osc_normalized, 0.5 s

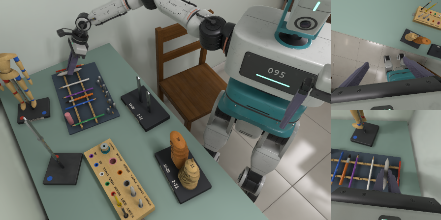R 248 -840 53, 42 -27 -87, -56 -83 -2, 14. L 349 128 417, 0 0 -100, 0 -100 0, 128. Base. Camera 761 -12 884, -52 -31 -80, -51 86 0

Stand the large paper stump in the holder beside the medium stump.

[0.433, 0.519, 0.249, 0.396, -0.174, -0.225, 0.85, 0.000, 0.000, 0.000, 0.000, 0.000, 0.000, -1.00, 0.000, 0.000, 0.000]
